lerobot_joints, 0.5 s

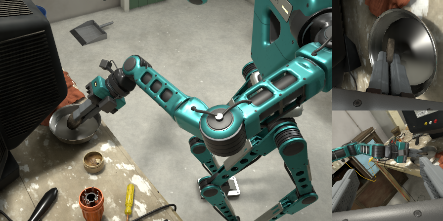R joints 34 42 -7 82 -55 85 -43, 497 -236 256, 13 99 -7, 91 -15 -39, 94. L joints 66 25 -84 87 -160 72 -9, 618 107 58, 75 11 -66, -65 -10 -75, 7. Torso joints 157. Camera 524 760 721, -15 -70 -70, -99 14 8
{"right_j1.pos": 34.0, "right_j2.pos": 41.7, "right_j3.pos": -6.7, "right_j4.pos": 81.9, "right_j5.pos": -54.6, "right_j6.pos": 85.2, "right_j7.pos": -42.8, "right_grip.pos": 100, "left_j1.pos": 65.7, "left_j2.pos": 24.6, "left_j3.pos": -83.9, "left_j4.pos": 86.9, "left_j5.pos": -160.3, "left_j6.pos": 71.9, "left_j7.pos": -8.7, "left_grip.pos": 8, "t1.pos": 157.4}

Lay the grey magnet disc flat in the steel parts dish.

{"right_j1.pos": 33.9, "right_j2.pos": 41.7, "right_j3.pos": -6.7, "right_j4.pos": 81.9, "right_j5.pos": -54.6, "right_j6.pos": 85.2, "right_j7.pos": -42.9, "right_grip.pos": 100, "left_j1.pos": 65.1, "left_j2.pos": 24.2, "left_j3.pos": -84.8, "left_j4.pos": 85.5, "left_j5.pos": -161.2, "left_j6.pos": 70.4, "left_j7.pos": -7.8, "left_grip.pos": 24, "t1.pos": 157.5}
